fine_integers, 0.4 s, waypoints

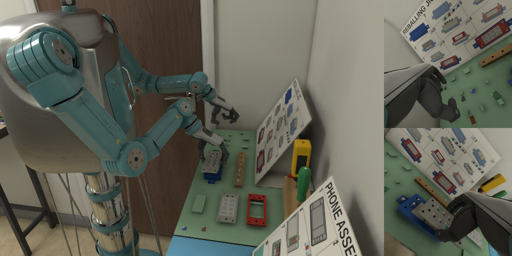R 402 27 66, 0 -1 -100, 96 -27 0, 51, tips 15 14 124, 22 79 125, 4 80 125. L 480 271 85, 0 0 -100, -100 0 0, 28, tips 16 -17 106, 16 -76 107, 7 -44 74. Base. Camera 328 -820 624, 1 89 -45, 100 -4 -6
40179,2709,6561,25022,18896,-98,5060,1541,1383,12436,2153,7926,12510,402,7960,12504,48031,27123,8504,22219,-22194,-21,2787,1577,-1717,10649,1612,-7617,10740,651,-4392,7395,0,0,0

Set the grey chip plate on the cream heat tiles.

41402,6209,5628,24954,19059,-1,3570,1635,3390,12130,2116,6660,12327,412,7102,12328,48021,27114,8528,22209,-22192,-13,2776,1616,-1677,10689,1631,-7682,10780,652,-4355,7371,2,1,0
